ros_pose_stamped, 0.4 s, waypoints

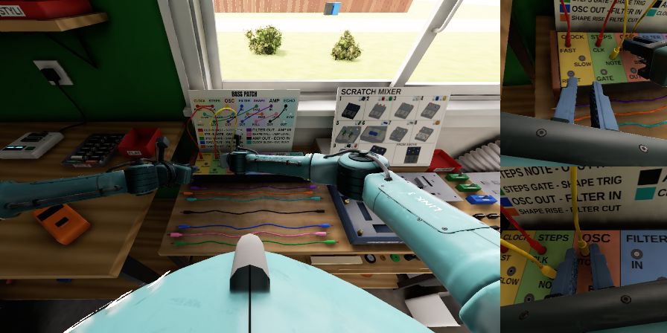R 632 73 77, 77 21 -61, 26 -97 0, 17. L 518 203 131, 76 -20 -63, -27 -96 -3, 17. Base. Head 0 46. Camera 110 0 559, 70 0 -72, 0 -100 0
right_pose: {position: {x: 0.6322, y: 0.0725, z: 0.0771}, orientation: {x: -0.889, y: -0.117, z: -0.439, w: 0.059}}
right_gripper: {position: 0.0167}
left_pose: {position: {x: 0.5175, y: 0.2027, z: 0.1309}, orientation: {x: 0.892, y: -0.129, z: 0.430, w: 0.047}}
left_gripper: {position: 0.0173}
base: {forward: 0.0000, left: 0.0000, turn_left: 0.000}
head: {pan: -0.001, tilt: 0.802}

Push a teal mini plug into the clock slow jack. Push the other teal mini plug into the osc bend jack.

right_pose: {position: {x: 0.5739, y: 0.0559, z: 0.1075}, orientation: {x: -0.898, y: -0.155, z: -0.410, w: 0.042}}
left_pose: {position: {x: 0.5097, y: 0.2032, z: 0.1214}, orientation: {x: 0.912, y: -0.228, z: 0.342, w: 0.004}}
left_gripper: {position: 0.0213}
base: {forward: -0.0001, left: 0.0000, turn_left: 0.000}
head: {pan: -0.001, tilt: 0.800}
